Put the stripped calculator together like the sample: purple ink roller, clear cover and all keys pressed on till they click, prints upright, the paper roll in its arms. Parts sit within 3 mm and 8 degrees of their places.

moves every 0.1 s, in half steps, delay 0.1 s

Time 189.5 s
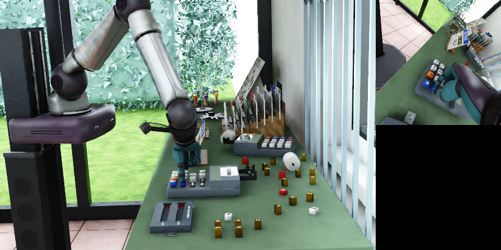C512 R491613595500600500505500600000t515537624i516555625m506544574r490540566l479539560e463490608

Rt500496501
Ri499507502
R498516500t500495502
Ri499508502
R498514500t500494502i498509503
R498506502t500493502i498510503
R498496502t500492502
R498486500i498511502
R498476500i499505500
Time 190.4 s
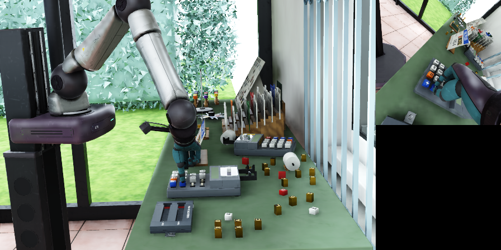C512 R491613595500600500505500600000t515537624i515560626m506544574r490540566l479539560e463490608

R498466500t500497500i500500499
R496464502t500503499i501496499
R498464502t500504499i501495499
R498468500t500504499
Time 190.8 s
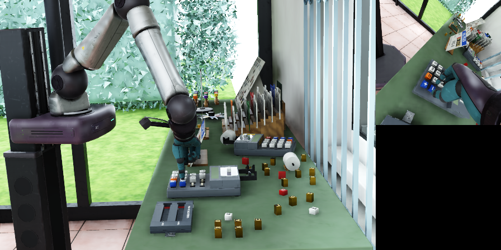C512 R491609595500600500505500600007t515531625i515563626m506544574r490540566l479539560e461488610

R498478500
hold
hold
hold
